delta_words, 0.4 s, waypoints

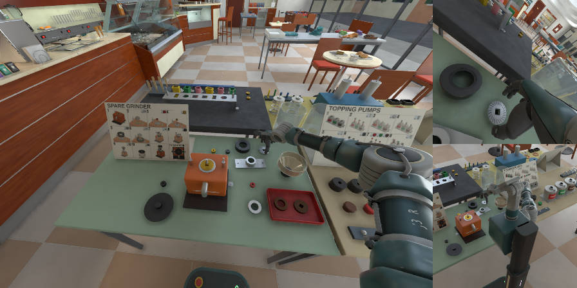R 270 593 553, -1 100 0, 9 1 100, 70, tips 15 4 124, 24 89 125, 6 89 125, -10 40 66, -21 39 59. Base. Head 6 46. Camera 636, 0 72 69, 100 0 0

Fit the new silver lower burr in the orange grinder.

R right 1 down 32 near 2 open 1t500500500i500500500m500499500r500500500l500500500
